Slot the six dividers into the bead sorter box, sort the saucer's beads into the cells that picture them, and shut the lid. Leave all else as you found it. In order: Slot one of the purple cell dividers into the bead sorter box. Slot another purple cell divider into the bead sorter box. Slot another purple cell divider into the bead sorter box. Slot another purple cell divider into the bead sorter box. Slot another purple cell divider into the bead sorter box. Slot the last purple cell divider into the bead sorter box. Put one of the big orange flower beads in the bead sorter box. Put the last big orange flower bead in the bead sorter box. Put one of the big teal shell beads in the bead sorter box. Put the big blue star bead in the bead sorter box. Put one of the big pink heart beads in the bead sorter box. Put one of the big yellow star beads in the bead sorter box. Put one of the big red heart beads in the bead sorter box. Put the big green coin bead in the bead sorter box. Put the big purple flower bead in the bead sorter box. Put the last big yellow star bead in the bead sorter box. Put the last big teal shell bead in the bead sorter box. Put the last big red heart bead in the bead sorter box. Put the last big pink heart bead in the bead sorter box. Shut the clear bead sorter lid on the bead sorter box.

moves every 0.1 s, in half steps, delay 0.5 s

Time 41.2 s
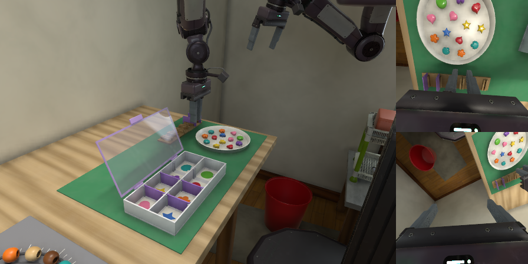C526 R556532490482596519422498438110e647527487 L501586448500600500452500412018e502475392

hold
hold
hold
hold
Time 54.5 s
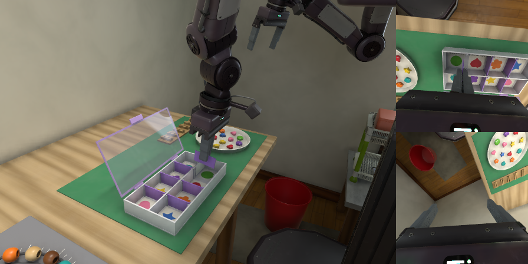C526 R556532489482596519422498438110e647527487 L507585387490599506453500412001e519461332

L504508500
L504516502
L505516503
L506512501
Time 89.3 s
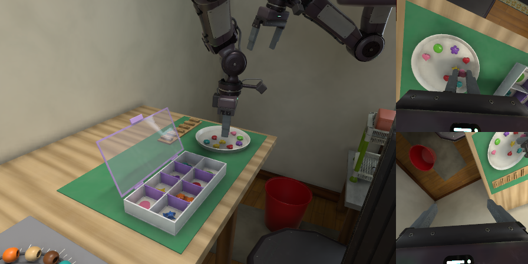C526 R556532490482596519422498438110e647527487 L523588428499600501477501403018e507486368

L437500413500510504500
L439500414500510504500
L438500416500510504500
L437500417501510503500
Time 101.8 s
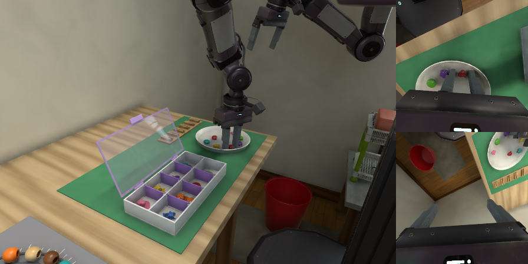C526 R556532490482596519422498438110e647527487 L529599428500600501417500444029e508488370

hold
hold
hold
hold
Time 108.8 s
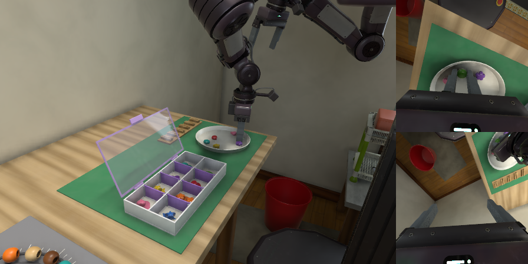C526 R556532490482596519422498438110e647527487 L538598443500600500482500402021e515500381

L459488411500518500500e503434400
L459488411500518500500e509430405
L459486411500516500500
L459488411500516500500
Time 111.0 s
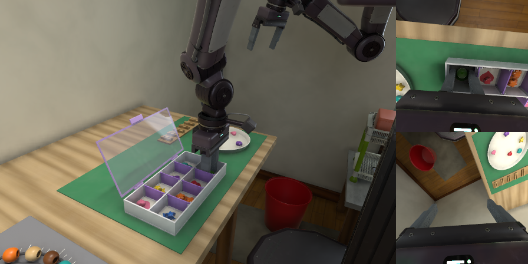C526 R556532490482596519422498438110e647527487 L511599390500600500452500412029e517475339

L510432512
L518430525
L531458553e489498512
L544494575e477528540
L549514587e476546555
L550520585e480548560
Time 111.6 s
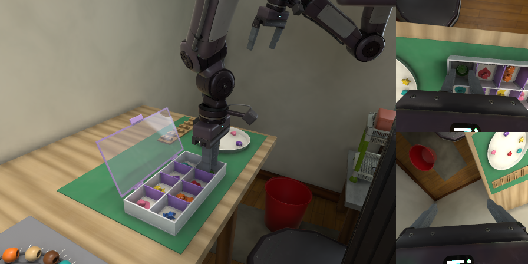C526 R556532490482596519422498438110e647527487 L511591391500600500452500412029e518472337

L551522583e484546561
L552522582
L550520581
L547518579
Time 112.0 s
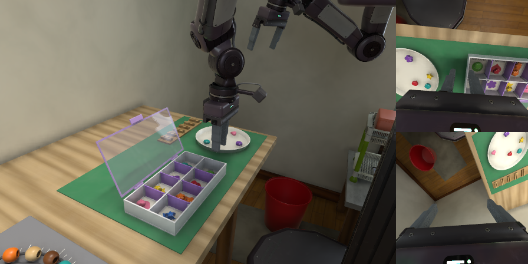C526 R556532490482596519422498438110e647527487 L518584403500600500452500412029e515473340

L539516563
L529512544
L517506524
hold
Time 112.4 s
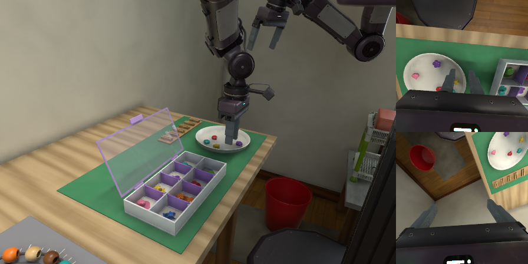C526 R556532490482596519422498438110e647527487 L529589421500600500452500412029e511485357

hold
hold
L504518502
L504534502
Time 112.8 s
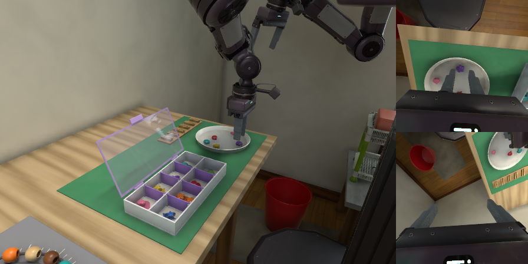C526 R556532490482596519422498438110e647527487 L536592434500600500452500412029e512494371

L504534500e501498489
L503524499
hold
L504504500
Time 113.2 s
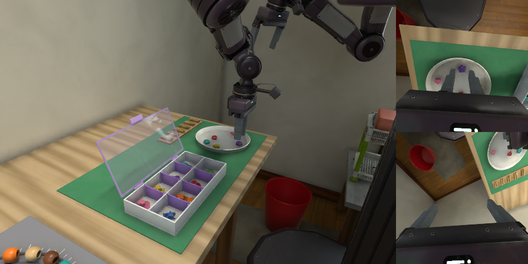C526 R556532490482596519422498438110e647527487 L536592434500600500452500412029e512495372

hold
L502500501500500500471
hold
hold
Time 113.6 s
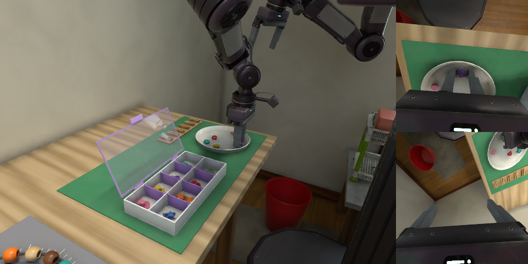C526 R556532490482596519422498438110e647527487 L536599434500600500452500412029e513496373

L504502502
hold
hold
hold
hold
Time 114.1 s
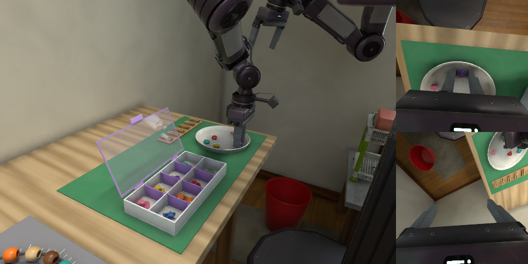C526 R556532490482596519422498438110e647527487 L536599434500600500452500412022e513496373

L500480496
L491460486
L468462465
L449474442
L440484430
L436488428
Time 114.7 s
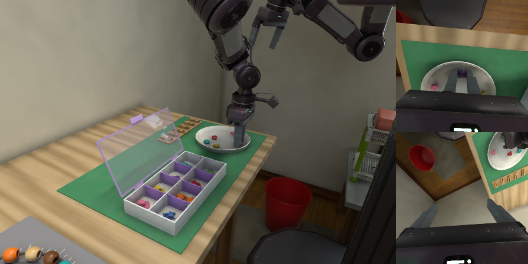C526 R556533490482596519422498438110e647527487 L536598434500600500452500412020e513496373

L435488430e505442426
L437488431e509444435
L439490432
L438490429
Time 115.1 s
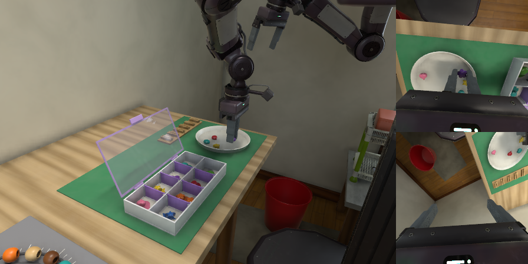C526 R556533490482597519422498438110e647527487 L529591426500600500452500412020e511490364

L436490428
L436490428
L441498433
L447510438
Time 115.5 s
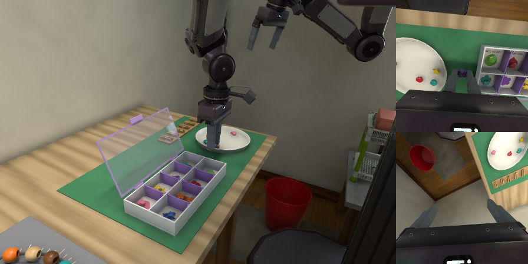C526 R556532490482596519422498438110e647527487 L512588408500600500452500412020e512479349

L465536459
L486558484
L499556497
L503538499499500502510
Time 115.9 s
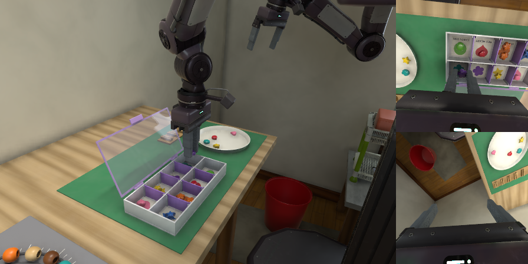C526 R556532490482596519422498438110e647527487 L499586394500600500452500412020e515470339

L504520500
hold
hold
hold
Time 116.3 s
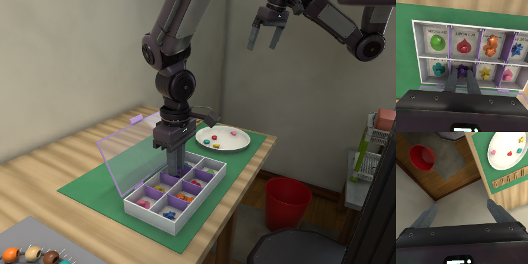C526 R556532490482596519422498438110e647527487 L490595385500600500452500412020e516471338

hold
L504476502
L504450505
L515440519500504500500
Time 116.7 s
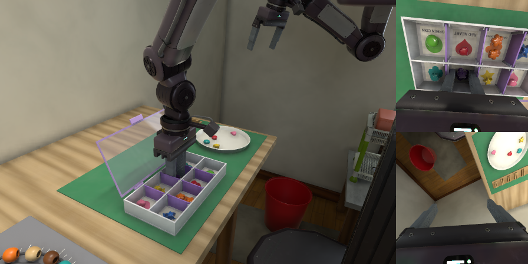C526 R556532490482596519422498438110e647527487 L491599385500600500452500412030e516474340

L529446540500512500500
L540470562500522500500e486500518
L549498575498530499500
L549512582498532499500
L552516582500534500500
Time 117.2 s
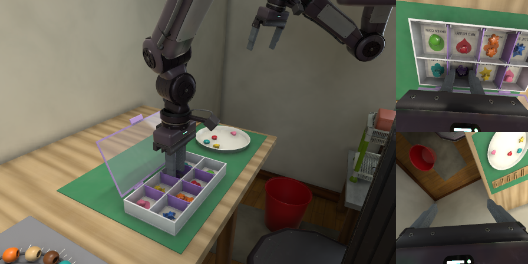C526 R556532490482596519422498438110e647527487 L490593385499600500452500412030e516471338

L553514580500534500500
L554514578500534500500
L551514579500534500500
L550514576500532500500e487526559
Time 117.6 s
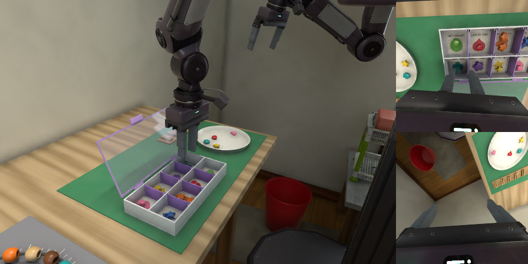C526 R557532490482596519422498438110e647527487 L498586397499600500439500421030e514471341

L541510564500524500500
L529508547500518500500
L517504523500510500500
hold
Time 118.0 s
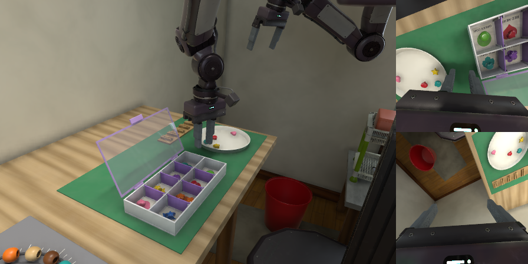C526 R556532490482596519422498438110e647527487 L507589413500600500423500436030e510480353

hold
hold
L505520503
L507536504
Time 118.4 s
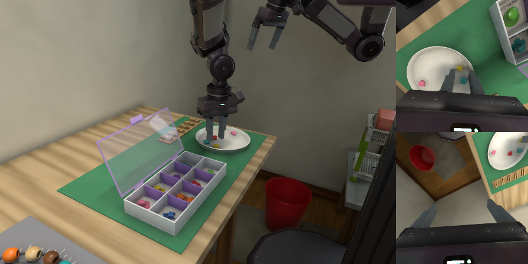C526 R556533490482596519422498438110e647527487 L517592428500600500411500454030e508486366

L505534503
L504524502
hold
L504504500
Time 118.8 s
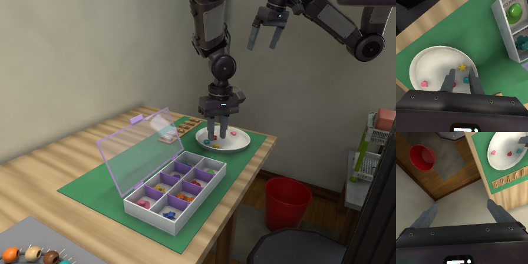C526 R556532489482596519422498438110e647527487 L518592429500600501410500457030e508486367

hold
L502500501498500499470
L502500501
hold
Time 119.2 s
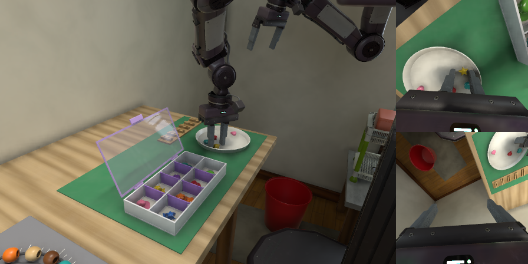C526 R556532490482597519422498438110e647527487 L518599430500600500410500457030e509489369

hold
hold
hold
L500478496
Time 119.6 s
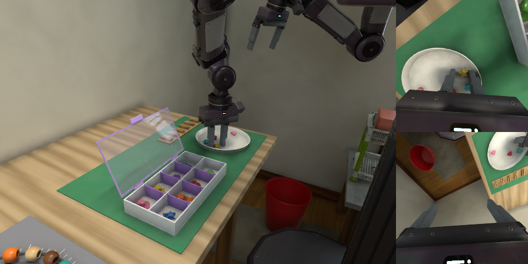C526 R556532490482596519422498438110e647527487 L518599429500600500410500457029e509489369

L495460484500498500500
L479462458500488500500
L467474430500478500500
L458482417500474500500e511452418
L457488414500472500500e515452424
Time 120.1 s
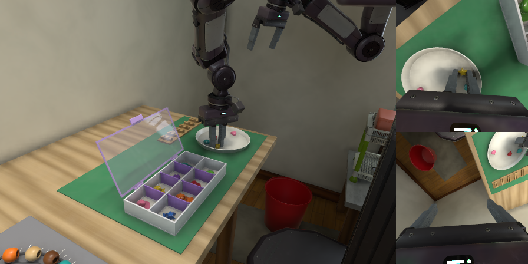C526 R556532490482596519422498438110e647527487 L518599429500600500410500457019e509489369

L456488416500472500500
L456488416500472500500
L456490416500472500500
L456490416499472502500
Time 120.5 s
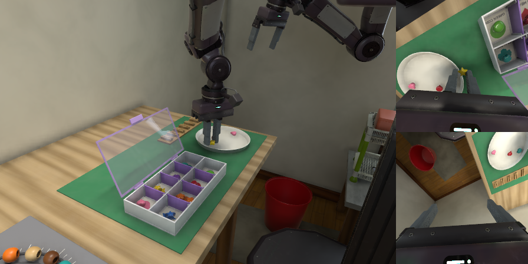C526 R556532490482596519422498438110e647527487 L512591418500600500415500447019e509483359

L457488414499472502500
L457490414500472500500
L460498418500474500500
L461512428500478500500
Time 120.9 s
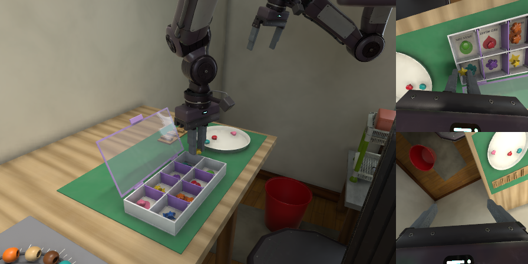C526 R556532490482596519422498438110e647527487 L501588399500600500429500430019e513474344

L475538453500486500500
L491558479
L500554496
L504538500497500501511
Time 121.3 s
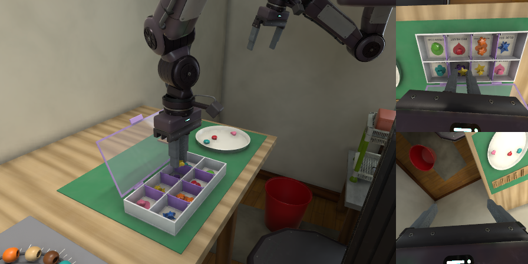C526 R556532490482596519422498438110e647527487 L491586380500600500445500416019e518466334

L506520501
L506506501500500500500
hold
hold
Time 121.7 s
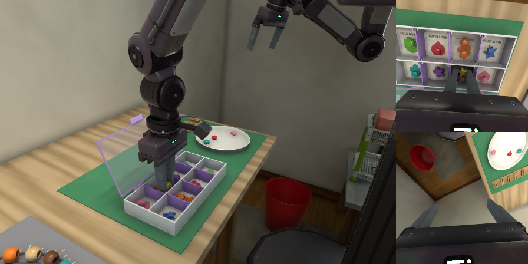C526 R556532490482596519422498438110e647527487 L486595371500600500452501412018e519467333

hold
hold
hold
hold
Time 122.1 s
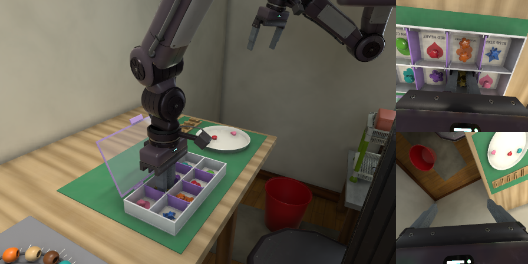C526 R556532490482596519422498438110e647527487 L486599371500600500452500412018e518470335

L504474500
L505444503
L510428516500498500500
L518428539500494500500
L528460567500484500500
L536496591500474500500e472522535
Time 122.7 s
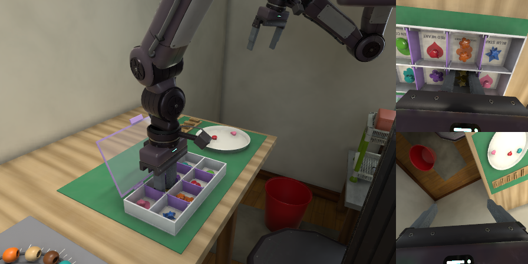C526 R556532490482596519422498438110e647527487 L486599371500600500452500412029e518470335

L542514601498472499500e464536551
L539516602498472499500e470546552
L544518597500472500500e475544552
L542518597500470500500e477544556
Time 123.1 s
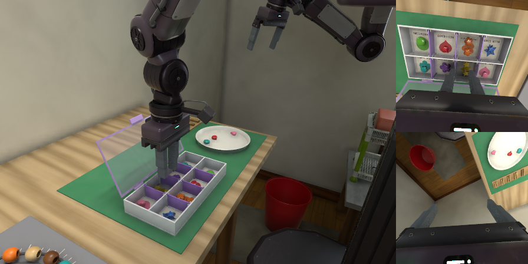C526 R556532489482596519422498438110e647527487 L488585375500600500454500411029e521463331

L541516598500470500500e482546560
L543516599500472500500e486546565
L541516598500472500500e490542567
L541516594500472500500e493540569
